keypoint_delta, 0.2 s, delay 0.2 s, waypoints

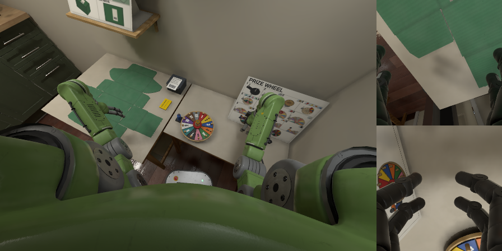R 359 704 324, -1 100 0, -52 0 -85, 40, tips 18 -28 147, 18 28 146, -18 28 146, -18 -28 146. L -455 646 341, 0 100 0, 81 0 58, 126, tips 18 74 147, 18 -74 147, -18 -74 147, -18 74 147. Base. Camera 792, 0 90 43, 100 0 0

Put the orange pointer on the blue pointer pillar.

R579530480498500507506500493t500500500i500500500m500500500r500500500 L500500500499500500499500500 B500500500
